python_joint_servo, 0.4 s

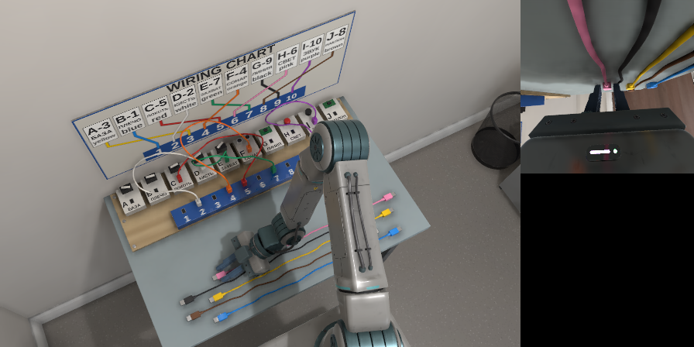R joints 21 65 16 126 85 39 -11, 396 156 17, 0 82 -58, -100 1 0, 22. Torso joints 589. Base. Camera 41 237 1358, 39 -20 -90, -44 -90 1
arm.servo_j([0.359, 1.135, 0.277, 2.205, 1.490, 0.680, -0.188])
arm.gripper.move(0.022)
torso.move(0.589)
base.move(0.000, 0.000, 0.000)

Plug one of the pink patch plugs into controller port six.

arm.servo_j([0.359, 1.133, 0.277, 2.207, 1.490, 0.680, -0.188])
arm.gripper.move(0.000)
